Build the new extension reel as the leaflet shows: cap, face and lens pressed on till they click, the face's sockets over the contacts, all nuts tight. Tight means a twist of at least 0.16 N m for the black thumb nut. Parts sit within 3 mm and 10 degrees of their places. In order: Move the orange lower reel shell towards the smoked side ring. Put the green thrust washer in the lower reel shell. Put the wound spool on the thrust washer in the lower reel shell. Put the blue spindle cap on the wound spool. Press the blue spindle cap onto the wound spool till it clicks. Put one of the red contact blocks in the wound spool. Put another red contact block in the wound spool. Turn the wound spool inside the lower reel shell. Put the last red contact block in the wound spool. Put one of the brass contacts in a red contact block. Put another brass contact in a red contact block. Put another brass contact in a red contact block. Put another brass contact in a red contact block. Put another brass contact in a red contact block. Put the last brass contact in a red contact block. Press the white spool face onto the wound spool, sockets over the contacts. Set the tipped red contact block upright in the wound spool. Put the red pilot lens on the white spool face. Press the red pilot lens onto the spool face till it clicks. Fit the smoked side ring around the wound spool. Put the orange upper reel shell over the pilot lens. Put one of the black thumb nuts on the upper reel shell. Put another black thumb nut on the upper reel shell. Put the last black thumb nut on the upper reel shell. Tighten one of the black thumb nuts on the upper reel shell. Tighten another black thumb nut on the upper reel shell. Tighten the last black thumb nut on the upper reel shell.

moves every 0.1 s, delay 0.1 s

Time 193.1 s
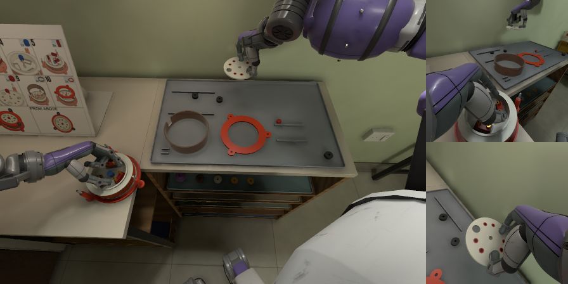C560 R522598370500600500467500594024t516520607i516573608m507544567r490542560e594538307 L436617294558579482466503406020t515478624i515429625m507457574r490460566e388554213 E471560

L500510500
L500510500e502502503
L501508500
L500504501
L500503500
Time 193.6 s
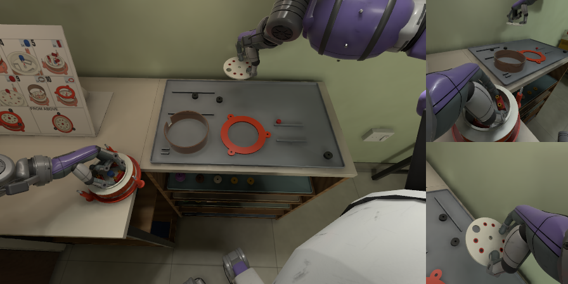C560 R522598370500600500467500594024t516520607i516573608m507544567r490542560e594538307 L436621294558579482466504406020t515478624i515429625m507457574r490460566e388556214 E471560

hold
hold
hold
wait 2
R500499501 L500501498500500502500r500499500
L501499498501500505500
